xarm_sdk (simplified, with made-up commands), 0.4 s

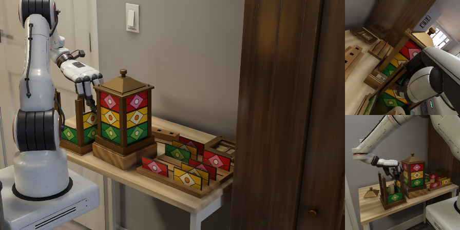R 457 246 151, -1 -33 -94, 6 -94 33, 5, tips 21 53 177, 34 79 179, 10 80 178, -14 61 79, -31 60 72. Base. Camera -649 -1172 850, 68 63 -38, 69 -73 1
arm.set_servo_cartesian([456.7, 245.8, 151.0, 160.7, 1.5, 3.2])
arm.set_gripper_position(31)
arm.move_thumb(20.7, 53.1, 176.6)
arm.move_index(34.1, 78.8, 178.8)
arm.move_middle(9.6, 80.1, 177.8)
arm.move_ring(-14.2, 60.8, 79.1)
arm.move_little(-31.4, 59.7, 71.7)
base.move(0.0, 0.0, 0.0)

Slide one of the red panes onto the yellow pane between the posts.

arm.set_servo_cartesian([442.9, 265.4, 191.7, 160.7, 1.6, 6.0])
arm.set_gripper_position(58)
arm.move_thumb(20.7, 50.7, 176.6)
arm.move_index(34.2, 82.5, 178.9)
arm.move_middle(9.5, 82.4, 178.2)
arm.move_ring(-14.2, 59.8, 81.1)
arm.move_little(-30.3, 55.7, 75.7)
base.move(0.0, -0.1, 0.0)
